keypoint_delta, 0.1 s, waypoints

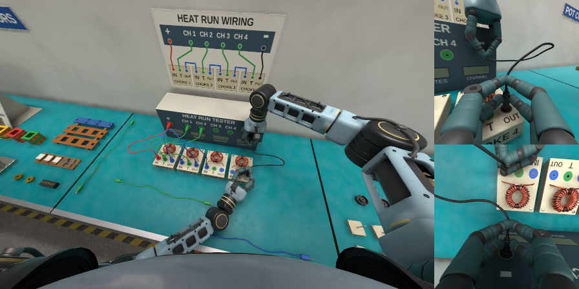R 149 504 402, -1 100 -5, -99 0 12, 0, tips 19 0 130, 19 8 131, -19 11 130, -19 -11 130. L 133 558 278, 61 -5 79, 79 -4 -61, 0, tips 18 3 130, 19 -5 131, -19 -11 131, -19 10 130. Base. Head 0 53. Camera 629, 0 80 61, 100 0 0

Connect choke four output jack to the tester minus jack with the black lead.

R501500508501499501501499501t500536467i500452445m500452451r500546452 L500511500500503499500503499t500464468i500547446m500548450r500452450 B500500500 E500500
